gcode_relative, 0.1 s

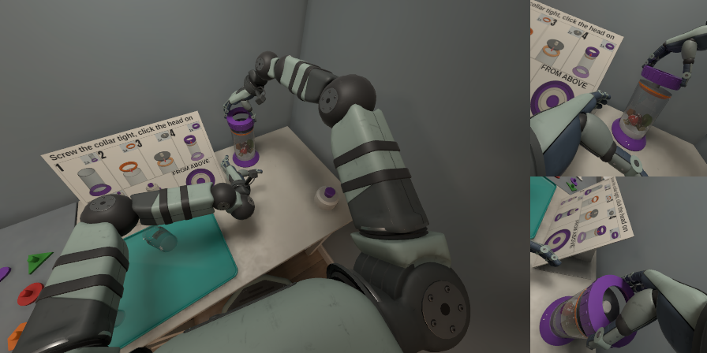R 672 -130 214, -1 0 -100, 54 84 0, 81, tips 13 -14 102, 18 94 102, 3 94 104, -11 92 101. L 538 -99 120, 65 -69 -32, -73 -68 0, 81, tips 13 31 89, 18 -110 90, 3 -111 91, -11 -111 88. Base. Head -20 54. Camera 125 -26 612, 55 -20 -81, -34 -94 0

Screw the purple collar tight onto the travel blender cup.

T1 G91 G1 X0.0 Y0.0 Z0.0 A0.0 B0.0 C0.0 S80.0
T2 G91 G1 X18.1 Y-3.9 Z-9.1 A-1.3 B-0.8 C2.5 S80.6
